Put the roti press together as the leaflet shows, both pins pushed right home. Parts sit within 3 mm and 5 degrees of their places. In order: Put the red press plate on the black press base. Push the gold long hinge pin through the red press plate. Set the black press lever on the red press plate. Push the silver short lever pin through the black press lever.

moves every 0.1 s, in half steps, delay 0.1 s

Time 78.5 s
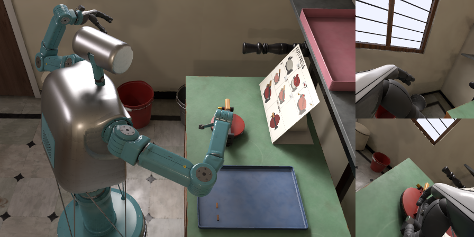C545 R544810538506600504510496599030t516516607i516578607m506544574e518772445 L417751654580559492492497400096t515512623i521394624m504394625e343787631

R485448418
R488456431
R490466445
R496482469
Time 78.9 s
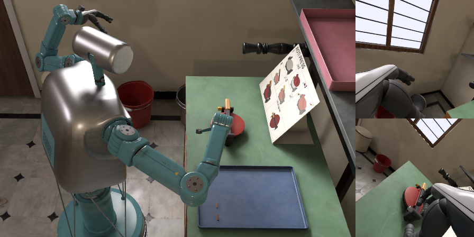C545 R541800523506600504510496599030t516516607i516578607m506544574e511766432 L417751654580559492492497400096t515512623i521394624m504394625e343787631

R499494488
hold
hold
hold
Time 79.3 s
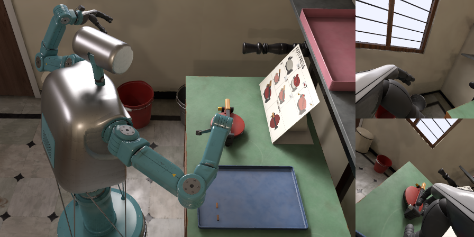C545 R541799522505600504510496599030t516516607i516578607m506544574e511766431 L417751654580559492492497400096t515512623i521394624m504394625e343787631

hold
hold
hold
hold
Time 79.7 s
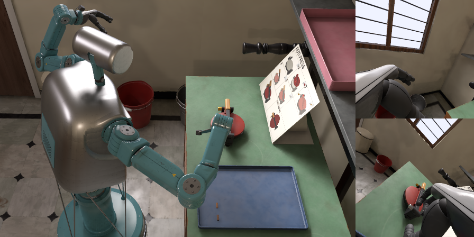C545 R541799522505600504510496599030t516516607i516578607m506544574e511766431 L417751654580559492492497400096t515512623i521394624m504394625e343787631

hold
hold
hold
hold
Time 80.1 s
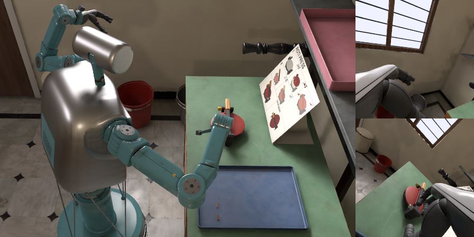C545 R541799522505600504510496599030t516516607i516578607m506544574e511766431 L417751654580559492492497400096t515512623i521394624m504394625e343787631

done
